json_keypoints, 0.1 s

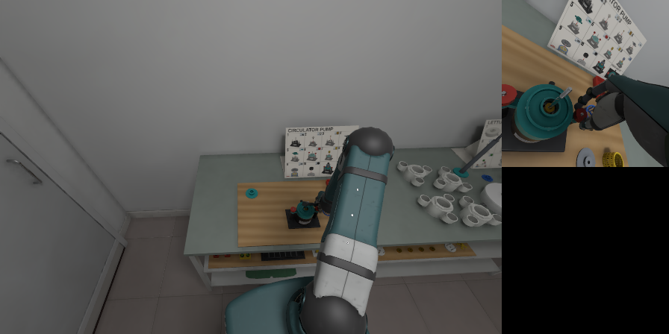R 498 -259 868, 0 0 -100, 85 -53 0, 1, tips 2 35 125, 28 57 126, 7 45 69. Camera 18 158 1739, 67 -12 -73, -18 -98 0
{"arm": {"points": [498.1, -258.6, 988.0, 489.3, -253.1, 868.0, 507.3, -264.4, 868.0], "thumb": [1.8, 34.8, 124.6], "index": [28.0, 57.2, 125.9], "middle": [6.9, 44.9, 69.5]}}

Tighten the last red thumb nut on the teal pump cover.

{"arm": {"points": [498.3, -258.7, 988.1, 489.9, -253.5, 868.1, 506.9, -264.1, 868.1], "thumb": [16.8, 44.8, 122.6], "index": [22.0, 45.5, 121.2], "middle": [6.9, 44.8, 68.7]}}
